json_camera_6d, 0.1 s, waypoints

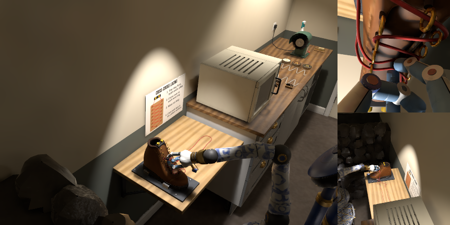R 4 257 1606, -81 17 57, -55 15 -82, 14, tips 0 27 99, 8 4 146, -8 3 147. Base. Camera 2038, 5 -84 -54
{"arm": {"position": [0.004, 0.257, 1.606], "rotation": [0.223, 0.975, 0.027, -0.548, 0.148, -0.823], "gripper": 0.014, "thumb": [0.000, 0.027, 0.099], "index": [0.008, 0.004, 0.146], "middle": [-0.008, 0.003, 0.147]}, "base": [0.000, 0.000, 0.000]}

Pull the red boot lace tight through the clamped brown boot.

{"arm": {"position": [0.007, 0.256, 1.601], "rotation": [0.235, 0.972, 0.034, -0.541, 0.159, -0.826], "gripper": 0.010, "thumb": [0.000, 0.028, 0.101], "index": [0.005, 0.003, 0.145], "middle": [-0.005, 0.003, 0.145]}, "base": [0.000, 0.000, 0.000]}
